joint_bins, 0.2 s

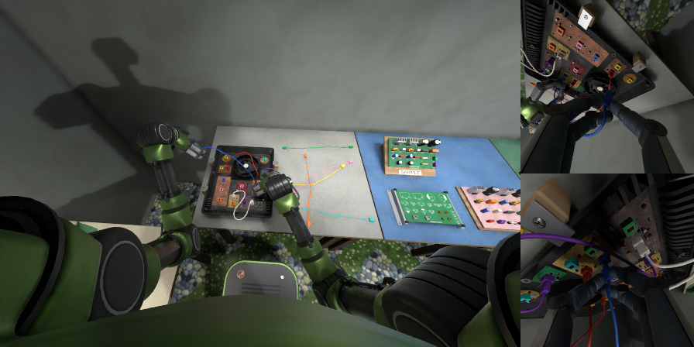R joints -31 -3 114 -17 -72 -104, 475 45 67, 16 54 -83, -85 50 16, 0, tips 0 -11 147, 12 10 144, -12 -2 138. L joints 19 13 119 15 -92 -147, 561 276 199, 18 -50 -85, 84 53 -14, 0, tips 0 10 146, 12 -11 144, -12 1 138. Torso joints 611. Base. Camera 101 5 802, 52 3 -85, 6 -100 0

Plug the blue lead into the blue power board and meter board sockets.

125 128 125 122 128 137 0 128 128 128 128 128 128 128 128 128 128 128 128 128 128 128 0 128 128 128 128 128 128 128 128 128 128 128 128 128
